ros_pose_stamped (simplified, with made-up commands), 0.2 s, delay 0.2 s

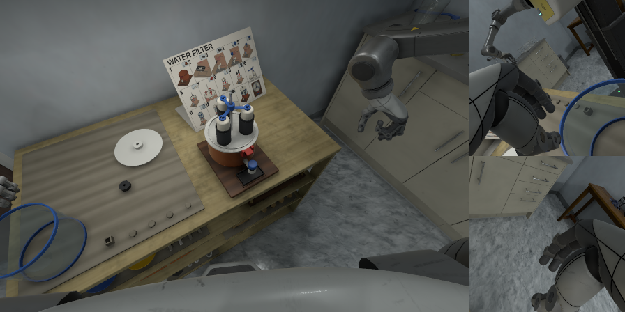R 490 -464 206, 0 0 -100, -51 -86 0, 42, tips 14 22 134, 26 79 135, 7 80 135, -11 44 71. L 363 532 209, -5 -35 -93, 17 92 -36, 28, tips 15 -29 134, 25 -73 135, 6 -73 135, -11 -73 131. Base. Head -6 56. Camera 126 -6 668, 56 -6 -83, -10 -100 0
right_pose: {position: {x: 0.4897, y: -0.4641, z: 0.2057}, orientation: {x: 0.965, y: -0.262, z: -0.002, w: 0.001}}
right_gripper: {position: 0.0418}
right_thumb: {thumb_x: 0.0138, thumb_y: 0.0215, thumb_z: 0.1340}
right_index: {index_x: 0.0259, index_y: 0.0794, index_z: 0.1354}
right_middle: {middle_x: 0.0066, middle_y: 0.0796, middle_z: 0.1352}
right_ring: {ring_x: -0.0109, ring_y: 0.0436, ring_z: 0.0712}
left_pose: {position: {x: 0.3630, y: 0.5315, z: 0.2094}, orientation: {x: -0.087, y: -0.980, z: 0.180, w: 0.009}}
left_gripper: {position: 0.0276}
left_thumb: {thumb_x: 0.0150, thumb_y: -0.0289, thumb_z: 0.1339}
left_index: {index_x: 0.0245, index_y: -0.0729, index_z: 0.1350}
left_middle: {middle_x: 0.0065, middle_y: -0.0725, middle_z: 0.1351}
left_ring: {ring_x: -0.0113, ring_y: -0.0734, ring_z: 0.1312}
base: {forward: 0.0000, left: 0.0000, turn_left: 0.000}
head: {pan: -0.100, tilt: 0.969}

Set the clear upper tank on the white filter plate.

right_pose: {position: {x: 0.4898, y: -0.4636, z: 0.2058}, orientation: {x: 0.965, y: -0.262, z: -0.002, w: 0.001}}
right_gripper: {position: 0.0420}
right_thumb: {thumb_x: 0.0143, thumb_y: 0.0213, thumb_z: 0.1340}
right_middle: {middle_x: 0.0063, middle_y: 0.0799, middle_z: 0.1351}
right_ring: {ring_x: -0.0109, ring_y: 0.0436, ring_z: 0.0713}
left_pose: {position: {x: 0.3126, y: 0.6022, z: 0.1758}, orientation: {x: -0.083, y: -0.976, z: 0.200, w: 0.017}}
left_gripper: {position: 0.0278}
left_thumb: {thumb_x: 0.0149, thumb_y: -0.0292, thumb_z: 0.1339}
left_index: {index_x: 0.0245, index_y: -0.0722, index_z: 0.1352}
left_middle: {middle_x: 0.0065, middle_y: -0.0724, middle_z: 0.1350}
left_ring: {ring_x: -0.0114, ring_y: -0.0735, ring_z: 0.1313}
base: {forward: 0.0001, left: -0.0001, turn_left: 0.000}
head: {pan: -0.100, tilt: 0.967}
